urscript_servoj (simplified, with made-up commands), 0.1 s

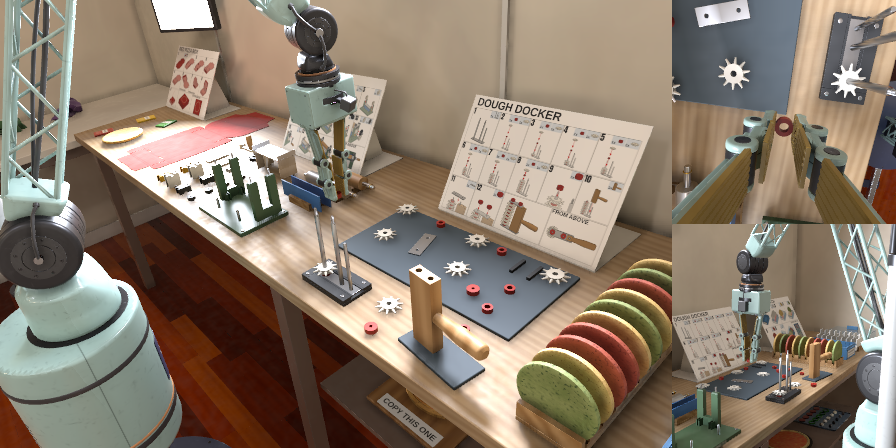R joints 18 18 122 1 39 -108, 588 -178 171, 2 0 -100, -100 1 -2, 19. Torso joints 88. Camera -23 -1017 672, 50 71 -50, 76 -63 -13
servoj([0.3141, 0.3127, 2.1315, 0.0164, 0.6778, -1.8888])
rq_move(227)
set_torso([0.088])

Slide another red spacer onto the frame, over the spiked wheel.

servoj([0.3625, 0.2503, 2.1386, -0.0008, 0.7511, -1.9235])
rq_move(241)
